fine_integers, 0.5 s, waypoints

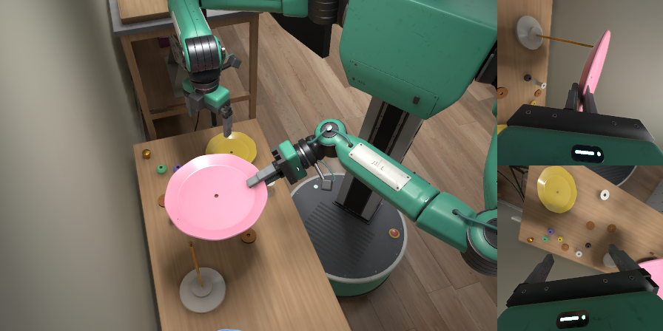R 477 -328 350, 0 0 -100, 0 100 0, 110. L 552 -126 331, 80 -46 -38, 33 -19 92, 10. Base. Camera 956 170 1051, -48 -37 -79, -62 79 1
47673,-32801,34960,3,-31393,-29,11000,55201,-12589,33130,17566,10114,6741,987,0,0,0

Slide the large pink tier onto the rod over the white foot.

47634,-32798,34978,0,-31395,-39,11000,62372,-13269,36226,17870,8987,6086,0,3,2,-2
